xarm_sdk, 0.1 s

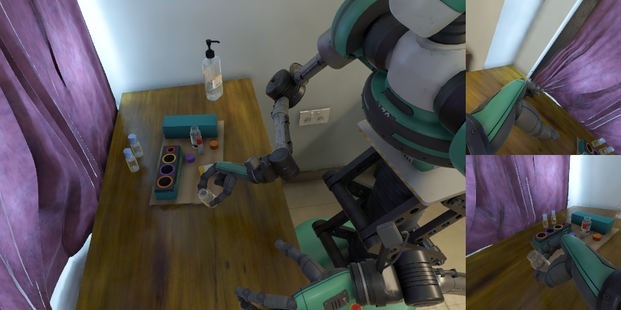R 512 -86 840, 70 20 -68, 38 -92 12, 28, tips 15 24 124, 23 67 125, 6 67 125, -10 43 56, -22 42 51. L 466 212 1000, 55 -78 -31, -82 -57 0, 91, tips 15 6 124, 21 -100 125, 4 -100 125, -12 -101 122, -28 -100 105. Base. Camera 548 428 1508, -15 -68 -72, -96 27 -6
right.set_servo_cartesian([511.9, -86.5, 840.0, 169.8, -46.1, 29.8])
right.set_gripper_position(248)
right.move_thumb(15.2, 24.2, 124.4)
right.move_index(23.4, 67.1, 125.3)
right.move_middle(5.7, 67.4, 125.1)
right.move_ring(-10.0, 42.8, 55.8)
right.move_little(-22.0, 42.1, 50.6)
left.set_servo_cartesian([466.4, 211.5, 999.5, -179.5, -72.0, -55.4])
left.set_gripper_position(809)
left.move_thumb(15.3, 6.2, 124.1)
left.move_index(21.0, -100.0, 125.4)
left.move_middle(4.1, -100.3, 125.3)
left.move_ring(-12.5, -100.9, 121.5)
left.move_little(-28.1, -100.1, 104.6)
base.move(0.0, 0.0, 0.0)

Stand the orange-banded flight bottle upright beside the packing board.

right.set_servo_cartesian([502.4, -82.5, 839.3, 173.8, -59.8, 25.1])
right.set_gripper_position(115)
right.move_thumb(15.2, 38.2, 120.4)
right.move_index(22.7, 60.3, 123.8)
right.move_middle(5.9, 61.6, 123.3)
right.move_ring(-10.2, 43.0, 55.8)
right.move_little(-21.3, 41.3, 51.0)
left.set_servo_cartesian([466.5, 211.5, 999.5, -179.5, -72.0, -55.3])
left.set_gripper_position(815)
left.move_thumb(15.2, 6.0, 124.7)
left.move_index(21.1, -100.6, 125.2)
left.move_middle(4.0, -100.1, 125.3)
left.move_ring(-12.5, -100.7, 121.6)
left.move_little(-28.1, -100.1, 105.0)
base.move(0.0, 0.1, 0.0)
